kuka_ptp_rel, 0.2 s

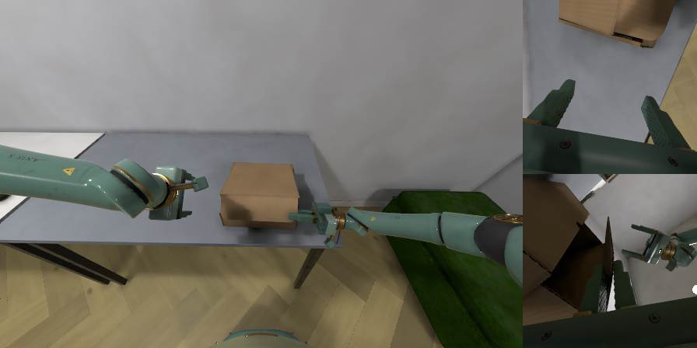R joints 65 43 -110 79 -137 -69 76, 432 -97 139, 7 99 7, -91 3 42, 11. L joints 115 51 -124 140 70 -81 30, 428 199 241, 58 -3 -82, -82 4 -58, 83. Torso joints 380. Base. Head 0 45. Camera 133 0 619, 71 0 -71, 0 -100 0

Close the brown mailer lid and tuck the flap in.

R: PTP_REL {A1 -0.21, A2 -0.40, A3 0.26, A4 -0.91, A5 0.09, A6 -0.57, A7 -0.17}
R: GRIP(2.6)
